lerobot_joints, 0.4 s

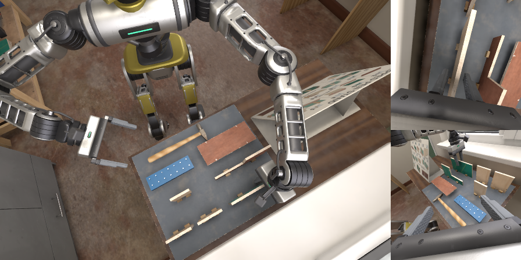R joints 61 70 -61 125 -74 42 -27, 408 -115 235, 29 80 -53, 94 -34 0, 110. L joints 83 29 -87 44 -86 81 -61, 608 269 100, 3 -15 -99, -96 -27 1, 36. Torso joints 388. Base. Camera 621 81 806, -35 2 -94, 22 97 -6
{"right_j1.pos": 61.5, "right_j2.pos": 70.1, "right_j3.pos": -61.2, "right_j4.pos": 125.3, "right_j5.pos": -74.1, "right_j6.pos": 42.3, "right_j7.pos": -26.7, "right_grip.pos": 100, "left_j1.pos": 83.3, "left_j2.pos": 29.4, "left_j3.pos": -87.3, "left_j4.pos": 43.6, "left_j5.pos": -85.8, "left_j6.pos": 81.4, "left_j7.pos": -61.0, "left_grip.pos": 33, "t1.pos": 388.3, "forward.pos": 0.0, "left.pos": 0.0, "turn_left.pos": 0.0}

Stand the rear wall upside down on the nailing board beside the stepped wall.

{"right_j1.pos": 61.5, "right_j2.pos": 70.1, "right_j3.pos": -61.2, "right_j4.pos": 125.3, "right_j5.pos": -74.1, "right_j6.pos": 42.3, "right_j7.pos": -26.8, "right_grip.pos": 100, "left_j1.pos": 83.1, "left_j2.pos": 29.3, "left_j3.pos": -87.3, "left_j4.pos": 43.6, "left_j5.pos": -85.8, "left_j6.pos": 81.2, "left_j7.pos": -61.0, "left_grip.pos": 0, "t1.pos": 388.3, "forward.pos": -0.1, "left.pos": 0.0, "turn_left.pos": 0.0}
